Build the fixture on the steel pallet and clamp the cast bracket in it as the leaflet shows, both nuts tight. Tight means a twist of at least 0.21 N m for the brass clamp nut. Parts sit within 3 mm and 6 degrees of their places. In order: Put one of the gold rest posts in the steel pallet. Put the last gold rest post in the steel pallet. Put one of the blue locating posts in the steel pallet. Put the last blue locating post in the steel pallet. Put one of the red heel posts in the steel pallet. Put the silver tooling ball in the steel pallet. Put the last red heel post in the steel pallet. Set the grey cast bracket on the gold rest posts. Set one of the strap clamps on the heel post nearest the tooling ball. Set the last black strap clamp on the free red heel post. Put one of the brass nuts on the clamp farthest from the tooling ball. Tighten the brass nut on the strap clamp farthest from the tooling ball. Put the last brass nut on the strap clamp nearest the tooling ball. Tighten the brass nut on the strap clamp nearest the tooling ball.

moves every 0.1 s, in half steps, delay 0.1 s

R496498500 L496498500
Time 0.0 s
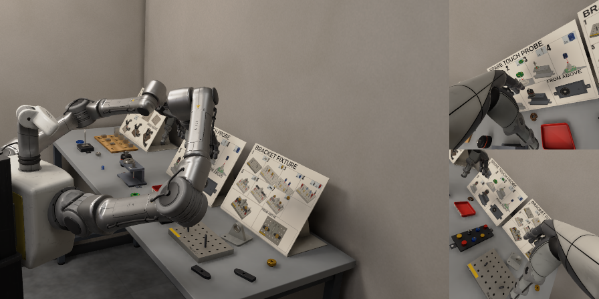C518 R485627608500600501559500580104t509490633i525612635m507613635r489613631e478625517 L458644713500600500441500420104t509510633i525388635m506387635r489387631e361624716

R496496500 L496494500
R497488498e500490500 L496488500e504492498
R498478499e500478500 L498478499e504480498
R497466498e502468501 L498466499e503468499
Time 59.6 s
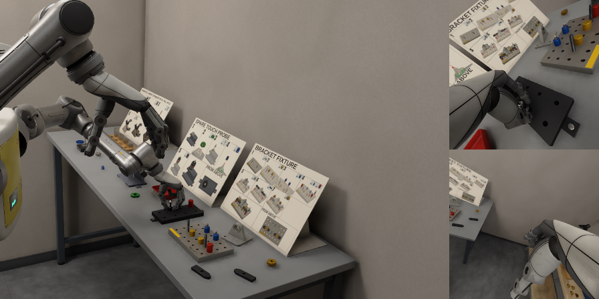C518 R456571453500600501598500521104t509490633i525612635m507613635r489613631e391569389 L461698665499600500400500492014t516465634i526436636m507434635r489456571e355616687

Lt501496500i500506499m500505500
Lt500501500i500501499m500505500
Lm500505500
Lt500498499i499502499m500500499
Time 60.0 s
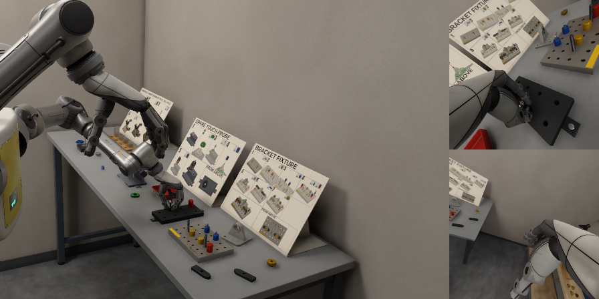C518 R456571453500600501598500521104t509490633i525612635m507613635r489613631e391569389 L461698665500600500400500492010t516465635i526438635m507440636r489456571e355616687

L498496499t501491498i499505499m500500499r500500499
L498478499t501487497i499506499m500502499r500500497
L503456495t501488497i499507498m500504499
L522444469500502500500t501489497i498508497m500505498r500500497
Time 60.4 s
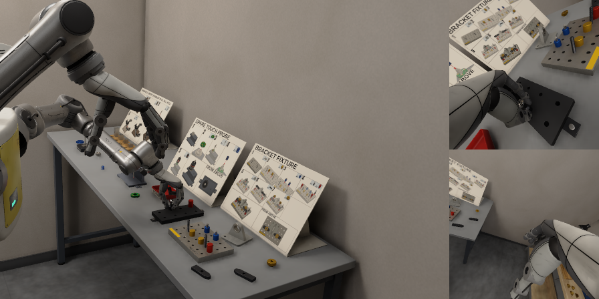C518 R456571454500600501598500521104t509490633i525612635m507613635r489613631e391569389 L461695665500600501400500492007t516462634i527438636m507440635r489456569e355615687

L544446440500504500500t501490497i498509497r500500497
L560456419500504500500t501488497m499504498r500500497
L566470414500504500500t501488496r500500497
L568478410500506500500t501488496r500499497e587532474
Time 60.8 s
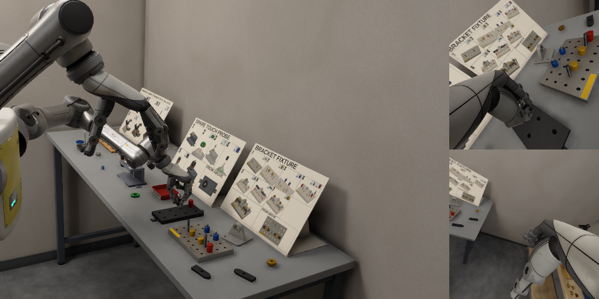C518 R456571453500600501598500521104t509490633i525612635m507613635r489613631e391569389 L472685650500600500400500495006t516462634i527438636m506441635r489456565e367617685

L566482409501506498500t501488496i497509497r500499497e590528469
L567484407501506498500t501487496i497510496r500499497e591528462
L568488410t501486496i497511496m500504498e592530456
L569490408498504499500t501487496r500499498
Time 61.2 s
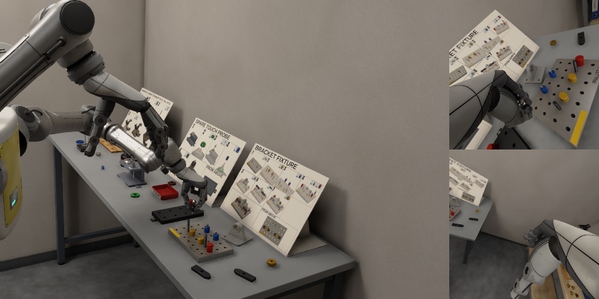C518 R456571453500600501598500521104t509490633i525612635m507613635r489613631e391569389 L487682632499600501400499498006t516462634i526438636m506441634r489455561e386622677

L569494408498506499500t501486495
L569494408501506498500t501486495r500499499
L566498409501504498500t500486495
L566502409501504498500t500487496m500503499
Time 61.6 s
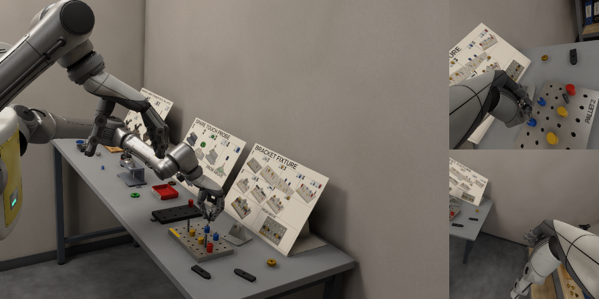C518 R456571453500600501598500521104t509490633i525612635m507613635r489613631e391569389 L500682615499600501400499502006t517462634i526438636m506442634r489454560e400626669

L563508414499506497500t500487496e574514427
L549526436t500487496
L528542463t500486495
L510548487t500486495
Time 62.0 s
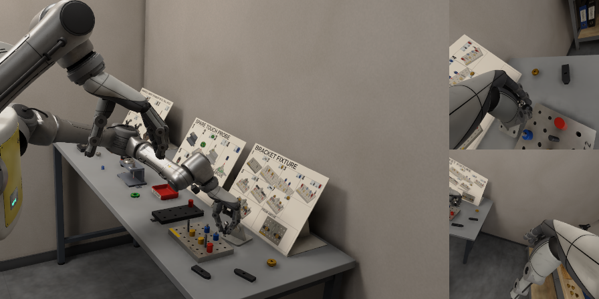C518 R456571453500600501598500521104t509490633i525612635m507613635r489613631e391569389 L513687599499600500400499505006t516462634i526438636m506442635r489454560e415632653

L500538500t500486496
L495522504t500487496
Lt500487496
Lt500487496
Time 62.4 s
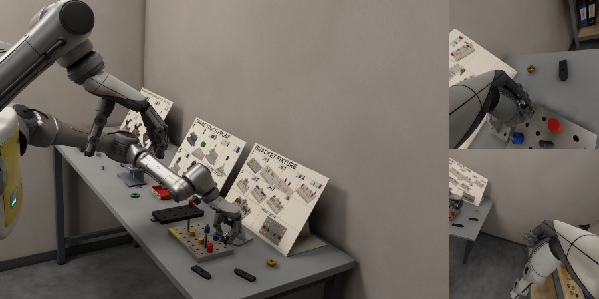C518 R456571453500600501598500521104t509490633i525612635m507613635r489613631e391569389 L513693599500600500400500505006t516462634i526438636m506441635r489454560e415635652

Lt500487496
Lt500487496
Lt500487496
L496498502t499487496
L495498504t499487496
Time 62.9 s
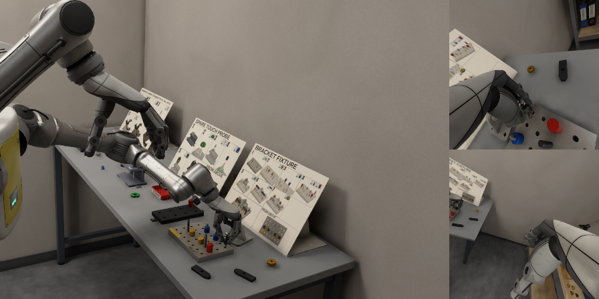C518 R456571453500600501598500521104t509490633i525612635m507613635r489613631e391569389 L513693598500600500400500505006t516462634i526438636m506442635r489454560e415635652

Lt499487496
Lt499486496
Lt499486496
Lt499487496m500502499
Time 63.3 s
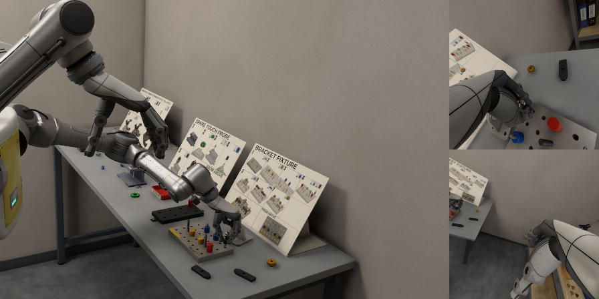C518 R456571453500600501598500521104t509490633i525612635m507613635r489613631e391569389 L513693599500600500400500505006t516462634i526438636m506442635r489454560e415635652

Lt499487496
L496500502496500495500t499487496
L496502502t499487496
L496504502t499487496
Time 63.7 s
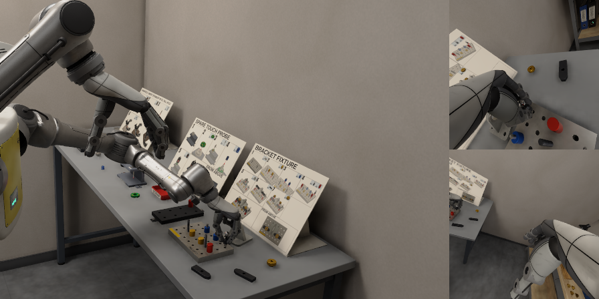C518 R456571453500600501598500521104t509490633i525612635m507613635r489613631e391569389 L513693599502600499400502505006t516462634i526438636m506441635r489454560e413636653

L498504503498500499500t499487496
L497506501t499487496
L497504501t499487496
L497506501t498487495
